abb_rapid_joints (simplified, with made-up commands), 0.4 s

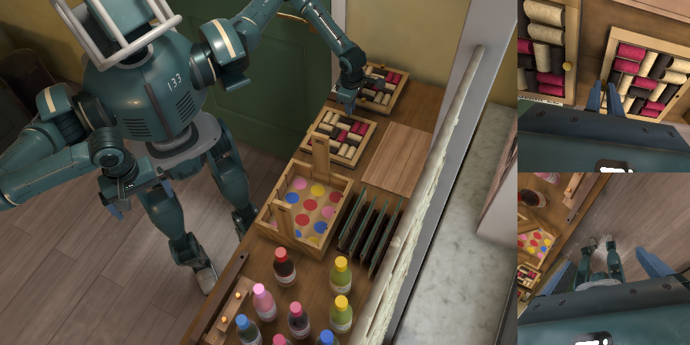R joints 115 39 -86 119 -63 97 -97, 333 -115 352, 0 0 -100, 0 -100 0, 110. L joints 87 130 -116 117 78 -66 25, 120 550 63, -2 0 -100, 58 -81 -1, 12. Torso joints 489. Base. Camera 968 6 1221, -55 13 -82, 42 90 -13
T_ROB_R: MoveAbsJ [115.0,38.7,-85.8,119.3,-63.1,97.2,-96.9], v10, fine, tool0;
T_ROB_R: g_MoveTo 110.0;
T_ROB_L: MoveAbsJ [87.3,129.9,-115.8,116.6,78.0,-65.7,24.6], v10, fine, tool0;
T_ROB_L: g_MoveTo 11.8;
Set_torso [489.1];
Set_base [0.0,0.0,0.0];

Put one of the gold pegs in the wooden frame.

T_ROB_R: MoveAbsJ [115.0,38.6,-85.8,119.3,-63.1,97.2,-96.8], v10, fine, tool0;
T_ROB_L: MoveAbsJ [87.5,128.9,-118.4,115.4,77.1,-63.4,24.8], v30, fine, tool0;
T_ROB_L: g_MoveTo 0.5;
Set_base [-0.1,0.1,0.0];
